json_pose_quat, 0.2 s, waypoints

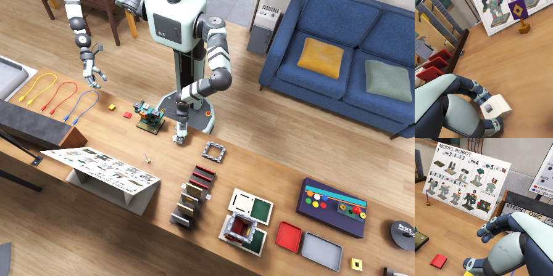R 450 -218 203, -1 58 -82, 100 0 -1, 36, tips 13 15 105, 19 64 105, 5 63 106, -8 34 55. L 482 209 13, 12 -18 -98, -83 -56 0, 27, tips 13 -18 104, 20 -58 105, 5 -58 105, -8 -33 53. Base. Camera 964 521 1154, -43 -13 -89, -40 91 6
{"right": {"position": [0.450, -0.218, 0.203], "rotation": [0.218, -0.675, -0.673, -0.210], "gripper": 0.036, "thumb": [0.013, 0.015, 0.105], "index": [0.019, 0.064, 0.105], "middle": [0.005, 0.063, 0.106], "ring": [-0.008, 0.034, 0.055]}, "left": {"position": [0.482, 0.209, 0.013], "rotation": [0.050, 0.878, -0.466, 0.095], "gripper": 0.027, "thumb": [0.013, -0.018, 0.104], "index": [0.020, -0.058, 0.105], "middle": [0.005, -0.058, 0.105], "ring": [-0.008, -0.033, 0.053]}, "base": [0.000, 0.000, 0.000]}

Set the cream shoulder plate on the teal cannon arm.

{"right": {"rotation": [0.216, -0.675, -0.674, -0.208], "gripper": 0.037, "thumb": [0.012, 0.015, 0.105]}, "left": {"position": [0.482, 0.209, 0.023], "rotation": [0.050, 0.875, -0.473, 0.092], "gripper": 0.012, "thumb": [0.015, -0.044, 0.096], "index": [0.018, -0.045, 0.101], "middle": [0.005, -0.048, 0.100], "ring": [-0.009, -0.033, 0.052]}}
